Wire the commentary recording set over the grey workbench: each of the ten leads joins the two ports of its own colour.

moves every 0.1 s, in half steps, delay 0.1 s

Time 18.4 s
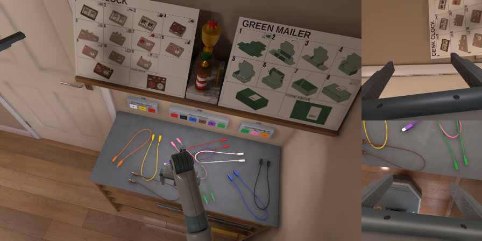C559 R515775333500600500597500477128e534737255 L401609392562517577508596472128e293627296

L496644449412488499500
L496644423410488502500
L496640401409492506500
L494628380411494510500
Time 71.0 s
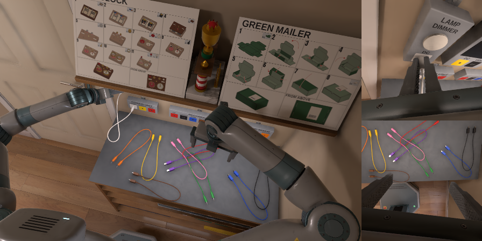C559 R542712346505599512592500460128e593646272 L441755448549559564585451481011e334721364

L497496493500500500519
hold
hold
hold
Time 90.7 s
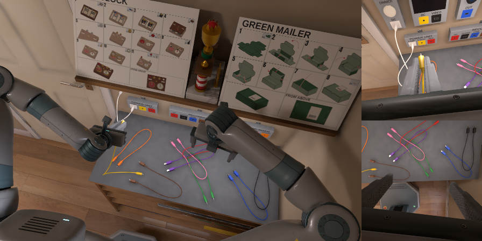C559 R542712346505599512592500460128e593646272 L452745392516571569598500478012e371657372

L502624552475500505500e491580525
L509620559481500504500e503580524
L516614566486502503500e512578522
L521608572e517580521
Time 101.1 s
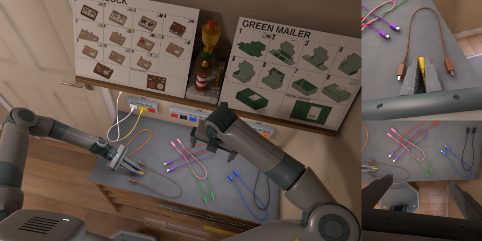C559 R542712346505599512592500460128e593646272 L467819364575560472465500406011e358717374

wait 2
L499474497500498500500
L500448500500494500500
L500424507500486500500
L500420514500478500500
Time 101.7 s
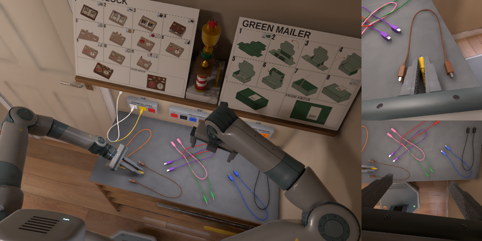C559 R542712346505599512592500460128e593646272 L467814364575560474467500406011e356712375

L500422524500468500500
L500426536500460500500
L502428544498454499500
L501432549498452499500
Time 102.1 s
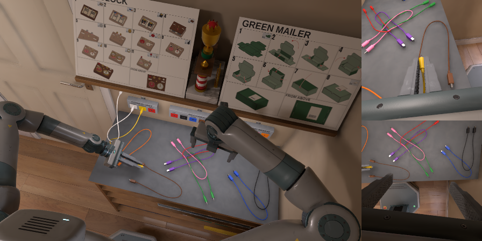C559 R542712346505599512592500460128e593646272 L468801369579561489486500401011e348705373

L500432553500452500500
L499434555500452500500e477486492
L498436557500452500500
L498438557500452500500
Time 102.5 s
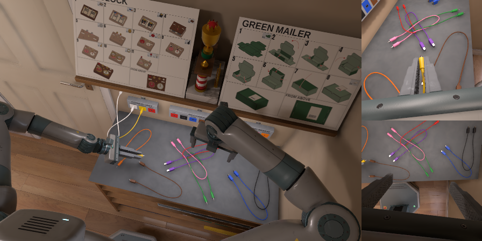C559 R542712346505599512592500460128e593646272 L468789378579561512516499401011e343702371

L497438558500454500500
L496440560500454500500
L496442560502452501500
L496442560502452501500e528484512
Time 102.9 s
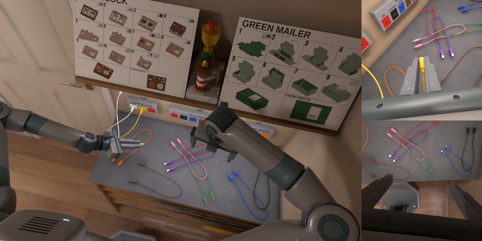C559 R542712346505599512592500460128e593646272 L467779389572561533543499410011e343700372

L498442561502452501500e538478516
L496442563500452500500e541476518
L496444563500452500500e547478517
L494446563500452500500e554476517
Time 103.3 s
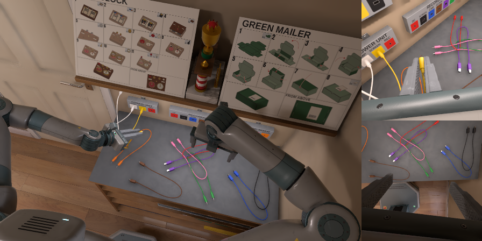C559 R542712346505599512592500460128e593646272 L467769400559561553567499426011e350696374

L495448564502452501500e560474518
L494452566502452501500e565476517
L495454569502452501500e571478516
L495458569500452500500e568480514
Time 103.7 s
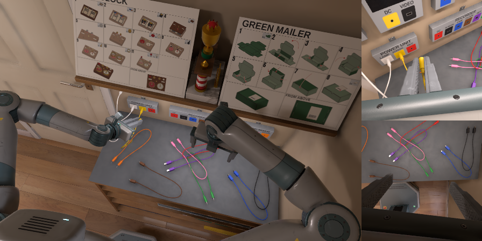C559 R542712346505599512592500460128e593646272 L466760412541561567585500448011e360692377

L499464569500456500500e569484512
L501472570500460500500e565490510
L505480571502472501500e555498508
L506488567502482501500e540500505
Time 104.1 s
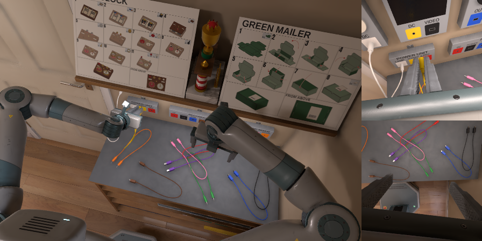C559 R542712346505599512592500460128e593646272 L467755425522562575596500472011e371689379

L506494552e522502503
L504496537501496498500e513504502
L501496520e509506501
Le504504501
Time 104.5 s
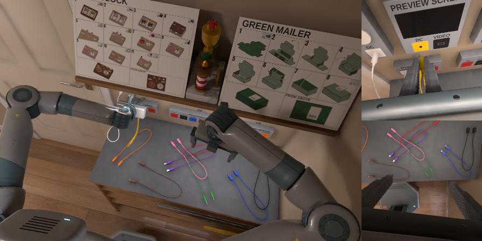C559 R542712346505599512592500460128e593646272 L468754434517561577597500478011e374689379

hold
hold
hold
L501500498503502499500
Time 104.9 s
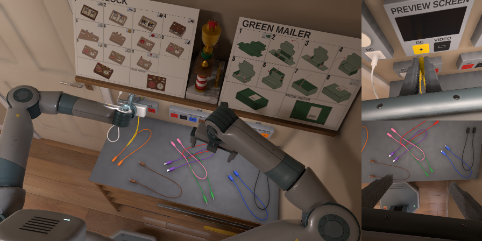C559 R542712346505599512592500460128e593646272 L468754434518561577598500478011e374689379

L503500502506502499500
L504500505
L503498509
L501498513
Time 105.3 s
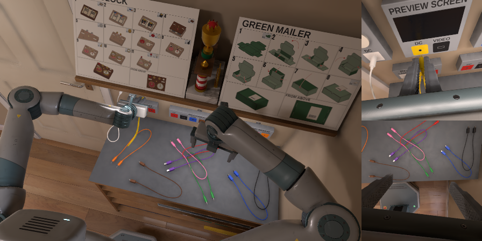C559 R542712346505599512592500460128e593646272 L469754436518559578597500477011e375690379

L502498516
L501498517
L502498518501500498500
L502498518
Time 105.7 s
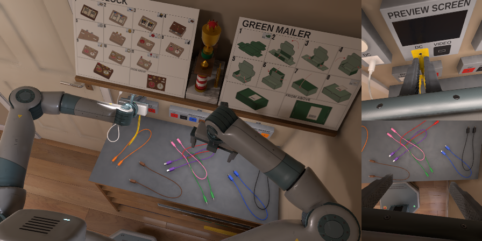C559 R542712346505599512592500460128e593646272 L470754439518559578597500477011e376691379

L502498518503500499500
L503496521e509504501
L505498525506500499500e512502501
L505498525
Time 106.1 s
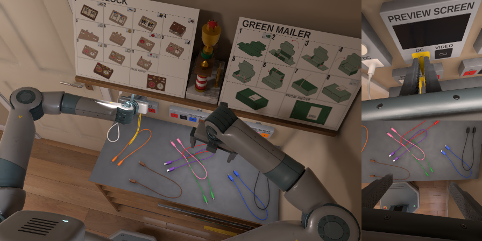C559 R542712346505599512592500460128e593646272 L470754441518559579597500477011e377691379

L504498522
L504498519
hold
hold
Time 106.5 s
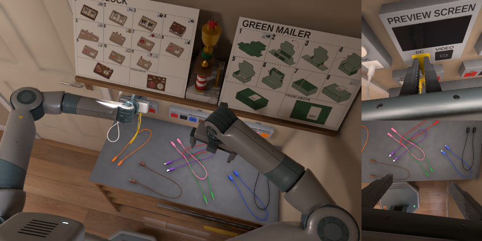C559 R542712345505599512592500460128e593646272 L470754441518559578597501478011e377691379

L502498511
L499498504502500497500
L498498499501500498500
L497498493
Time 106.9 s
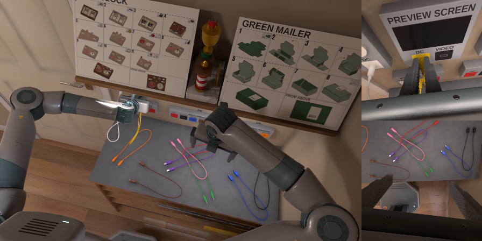C559 R542712346505599512592500460128e593647272 L470754441518559579598500478011e377691379

hold
hold
hold
L499498494
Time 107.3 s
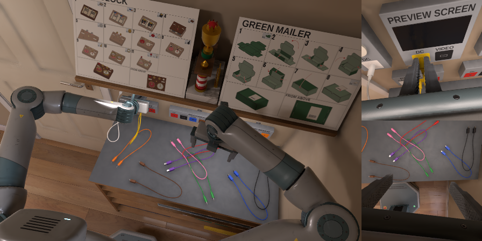C559 R542712346505599512592500460128e593647272 L470754441518559579598500478011e377691380

hold
L499498494500502500519
hold
hold
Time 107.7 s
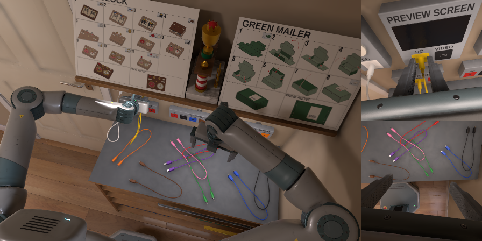C559 R542712346505599512592500460128e593647272 L470754441518559579597500477030e377691379

hold
R493508503502494501460 L494490487
R486526510505482503460 L491478467
R480544515507470507460e516530508 L485464444497502501500e481472499
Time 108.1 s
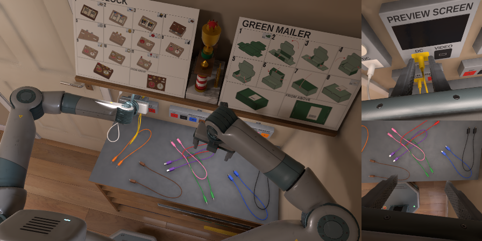C559 R542714347504599513593501464088e594648272 L470753439518559579597500477030e376690379

R475554519511462509460e520538509 L479460423496508502500e470462494
R473558523511458512463e520544509 L472460409494516506500e453456490
R471560522514456512500e520550509 L463464398492526509500e433456484
R470560523512456511500e518550509 L452464396491534511500e415454479
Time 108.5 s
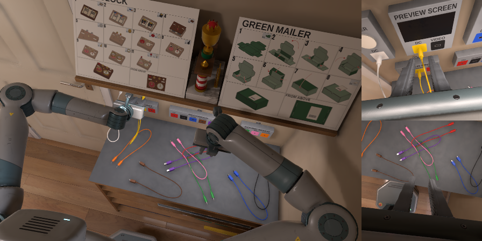C559 R538724351493598519599509488030e597655273 L466747424523562575595502469030e368683378

R470558523512456511500e518550509 L442460396489540512500e400448469
R471560522512458511500e514548512 L434458398488542514500e390444460
R471558522513458513500 L429452402487544515500e382442450
R472560520514458512500 L423448407487544515540e377444439
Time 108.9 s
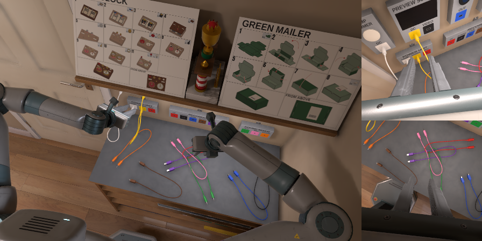C559 R533735355482596522598515515030e600663275 L455739407535568564584507447030e350673371

R473560518512456511500 L418446414486544514540e375446428
R473560518512456511500 L415444419487544513540e374452418
R473560518512458511500 L411440424487544513540
R473560518511458512500 L408438429487544515537
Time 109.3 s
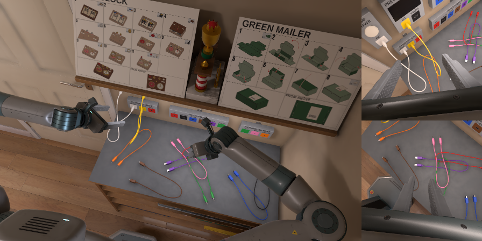C559 R529746358469592522589520541030e602671277 L441730393544576548567508426110e328665358

R473560518512458511500 L406436435487544515500
R474560517512456511500 L405434441487544515500
R476560518514458512500 L404432445487542513500
R476560518514458512500 L401430450487544513500
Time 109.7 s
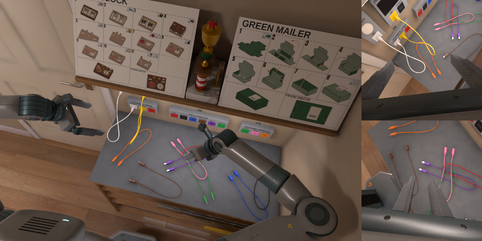C559 R524757362457589519574522564030e602679282 L425719382547583531545508411128e310663342

R476562515512458511500 L400428459487544513500
R476560515512456511500e489544541 L404428474487544513500
R477562513512456511500e486548546 L413432493488542514500
R478562514514458512500e484550542 L431444506489536512500
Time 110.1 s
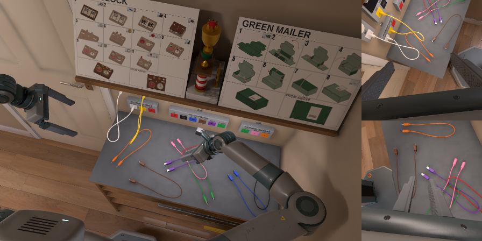C559 R520768365447584512553521582030e600688288 L408707377546588513520503402128e302666333

R479562513511458512500 L453460517491526511500e511490509
R481564511511458512500 L473478515494516506500e514494512
R479558513512456511500 L489484509498508503500
R481562511514456512500
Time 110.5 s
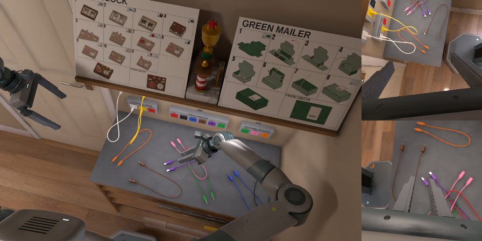C559 R516779368439579502528518594030e597697296 L402702380544590503507500400128e303664334

R482562509514458512500
R482562509512458511500
R482562509512458511500
R483562508512458511500
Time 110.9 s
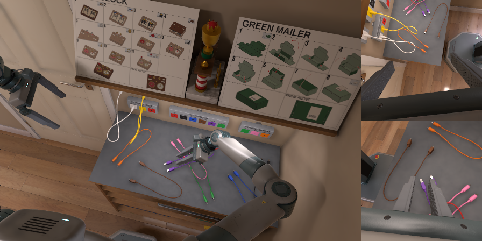C559 R513792370434575490498511599030e592708304 L401702380543590503507500400128e303664334

R486564507512458511500
R487564506512458511500e451554551
R488562504512460511500
R492552502511466509500
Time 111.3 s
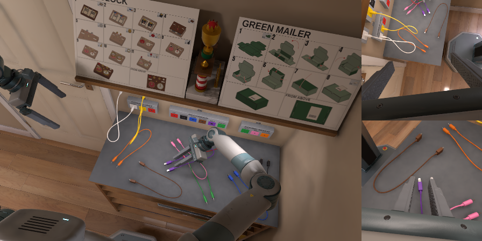C559 R511802371433572479475505597030e584718312 L401702380543590503507500400128e303664334

R496538499508474506500
R498524499505484503500
hold
hold
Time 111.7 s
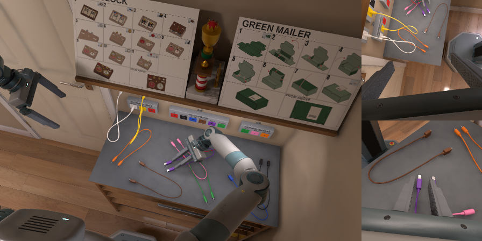C559 R510807371434570474463501593030e580723316 L401702380543590503507500400128e303664334

hold
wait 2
R502498497 L503498499
R504498498 L504498498
hold
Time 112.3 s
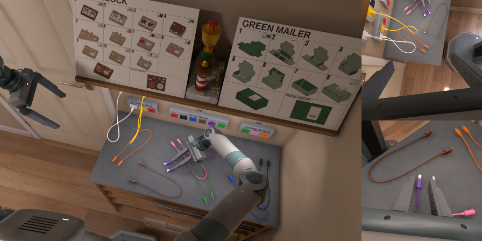C559 R510807371434570474463500593030e580723316 L401702380543590503507500400128e303664334

hold
hold
hold
R493514493500496500500
R486528488503494499500
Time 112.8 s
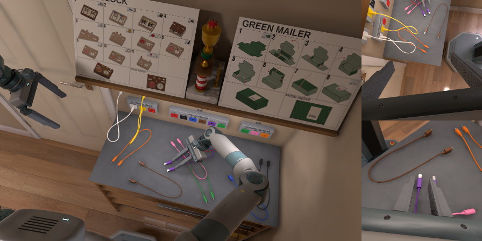C559 R510808371434570474463500593030e580724316 L402702380543590503507500400128e303664334

R483540486503494499500
R485540487500496500500
R491540489500496500500
R493534493500498500500e481520511
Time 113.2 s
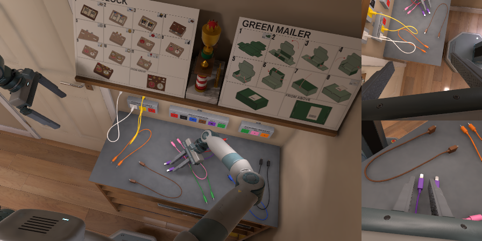C559 R507815369435571472460500592030e577728317 L402702380543590503507500400128e303664334

R496528495e484514509
R498518496
R499510497
hold
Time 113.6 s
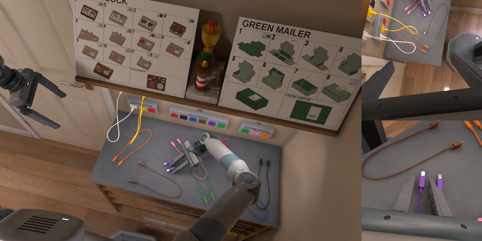C559 R507819369435571471460500592030e575730317 L402702380543590503507500400128e303664334

hold
R500500500500500500470
hold
hold
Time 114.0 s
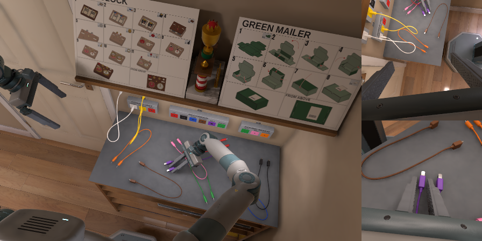C559 R507819369435570471460500592012e575730318 L402702380543590503507500400128e303664334

R499500497
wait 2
R503470499
R504440501
R508412506500502500500e523450498
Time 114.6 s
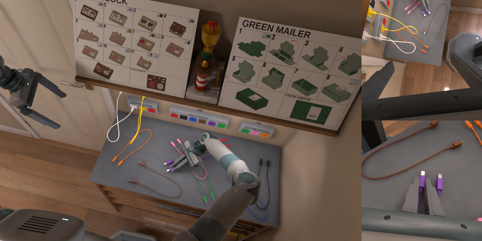C559 R507817369435571471460500592012e577728317 L402702380543590503507500400128e303664334

R512402503498504503500e524448497
R514394507494506506500
R517388511489510509500
R515386513485514512500
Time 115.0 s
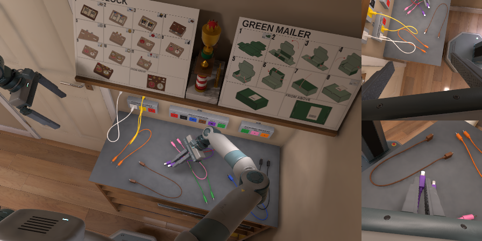C559 R509800370433569472462501593012e581719315 L402702380543590503507500400128e303664334

R517386514483520515500e519468486
R515388513481524518500e519470486
R515392513477528520500
R514396512473530523500e518498476
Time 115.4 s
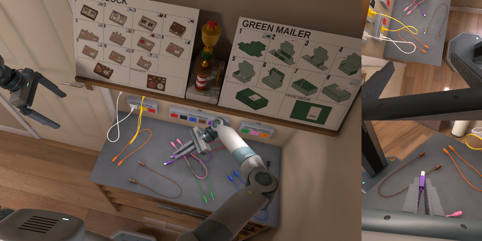C559 R512781373424560474474508596012e586713312 L402702380543590503507500400128e303664334

R513398513472530524500e516518472
R511400512472530527500e515532471
R508402513474528528500e512538472
R505406511474528528500e511540469
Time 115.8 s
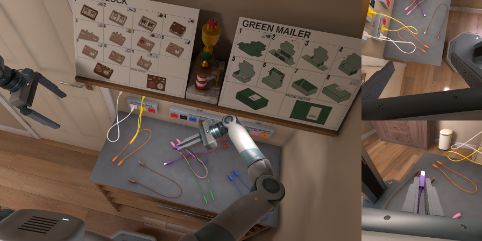C559 R514763376413544480489522597012e589716306 L402702380543590503507500400128e303664334

R502408508476526529500e510544468
R498410506476526532500e508548467
R496412502477524535500e506552466
R492414497477522535500e503558463
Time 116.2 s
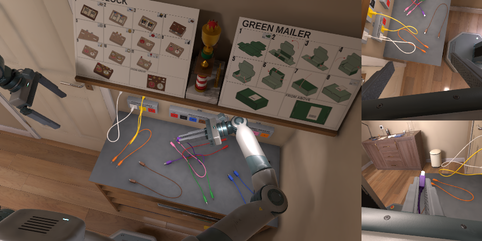C559 R514747378404526490500535594012e591724299 L402702380543590503507500400128e303664334

R490416493477520538500e502560458
R487416487479520539500e500564454
R485418483480520540500e497568450
R486416478480518540500e495570446
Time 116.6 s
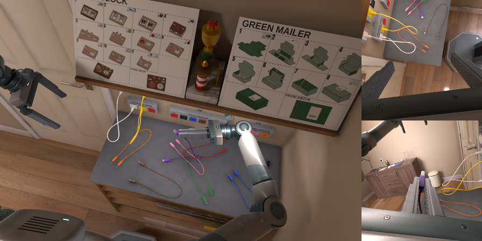C559 R513733377400504501502548588012e592734291 L402702380543590503507500400128e303664334

R488418475482518541500e491572446
R491416474484516542500e485574447
R492414476484516542500e479576449
R496412478484516542500e470580456
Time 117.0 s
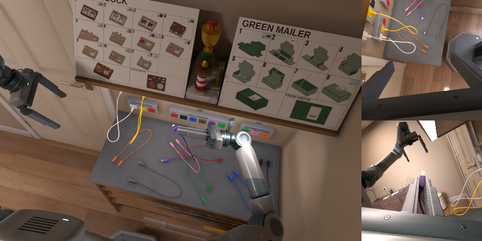C559 R510719373403481512499558582012e591746281 L402702380543590503507500400128e303664334

R499410480484516545500e461582462
R502408482485514543500e455582470
R506406484485514543500e450580478
R509402487485514540500e448572487
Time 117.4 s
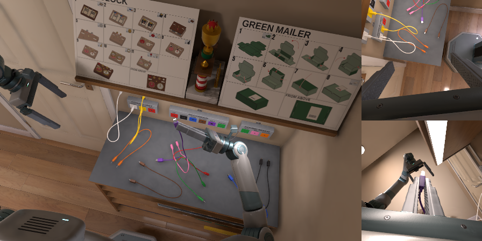C559 R510703370412459524491564576012e584760274 L402702380543590503507500400128e303664335

R512398489483514539500e450562493
R515396488484514535500e457546500
R515394488483514532500e469530506
R516394491483514529500e489508509
